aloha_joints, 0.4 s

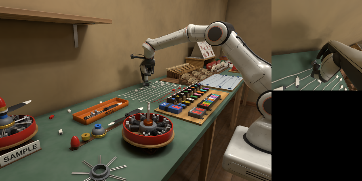R joints 8 39 66 -47 58 36, 811 -188 21, -5 -4 -100, 70 -71 0, 13, tips 24 43 154, 25 91 156, 9 62 105, -14 57 94, -30 56 85. Torso joints 327. Base. Camera 110 821 334, 59 -76 -29, -79 -62 1
[0.147, 0.686, 1.154, -0.827, 1.020, 0.623, 0.09, 0.024, 0.043, 0.154, 0.025, 0.091, 0.156, 0.009, 0.062, 0.105, -0.014, 0.057, 0.094, -0.030, 0.056, 0.085, 0.327, 0.000, 0.000, 0.000]

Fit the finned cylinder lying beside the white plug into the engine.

[0.148, 0.693, 1.184, -0.830, 0.977, 0.663, 0.09, 0.024, 0.042, 0.154, 0.025, 0.091, 0.156, 0.009, 0.062, 0.105, -0.014, 0.057, 0.094, -0.030, 0.056, 0.085, 0.327, 0.000, 0.000, 0.000]
